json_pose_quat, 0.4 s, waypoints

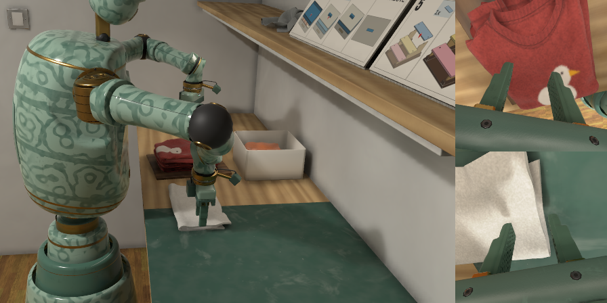R 348 -183 37, -1 15 -99, 2 -99 -15, 41. L 384 286 163, 0 1 -100, -50 -87 -1, 43. Base. Camera 129 -1407 693, 21 91 -35, 98 -21 5
{"right": {"position": [0.348, -0.183, 0.037], "rotation": [0.073, -0.997, -0.010, 0.004], "gripper": 0.041}, "left": {"position": [0.384, 0.286, 0.163], "rotation": [0.004, -0.966, 0.260, 0.001], "gripper": 0.043}, "base": [0.000, 0.000, 0.000]}

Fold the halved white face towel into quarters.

{"right": {"position": [0.350, -0.183, 0.017], "rotation": [0.073, -0.997, -0.010, 0.003]}}
